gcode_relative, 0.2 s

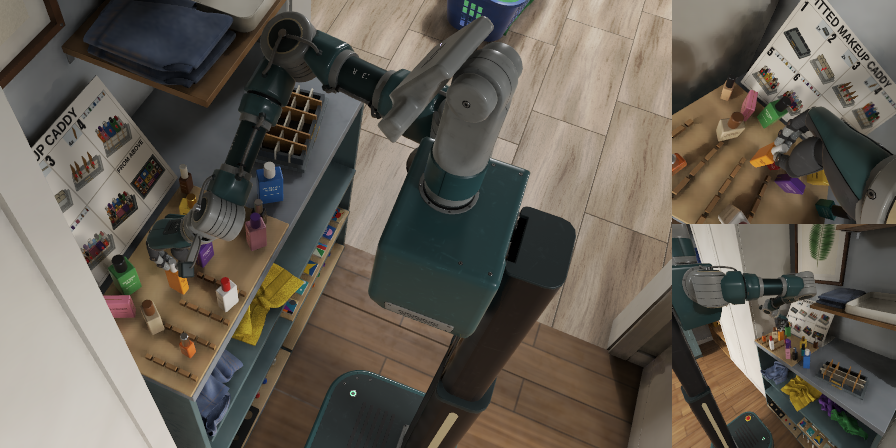R 510 41 124, 0 1 -100, 100 8 0, 7, tips 15 35 124, 23 57 125, 7 56 125, -10 41 57, -22 42 52. Base. Camera 42 571 1321, 15 -52 -84, -93 -36 6

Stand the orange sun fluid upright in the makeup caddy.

G91 G1 X-0.6 Y-0.2 Z22.2 A0.0 B0.0 C0.0 S0.0
